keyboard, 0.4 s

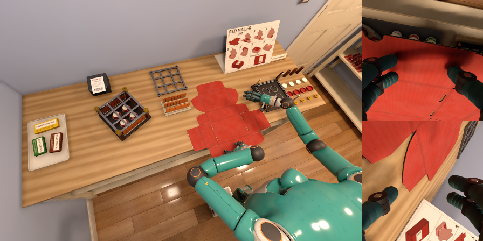R 522 912 597, -74 48 47, -58 -81 -9, 59, tips 0 -38 145, 12 38 146, -12 37 146. L 385 953 247, -12 93 34, -90 5 -44, 59, tips 0 39 146, 12 -38 147, -12 -38 147. Base. Camera 974, 8 91 40, 100 -8 0

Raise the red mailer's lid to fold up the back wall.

R> a20 r1 w14 k1 e1 j6 L> d1 f23 s2 x1
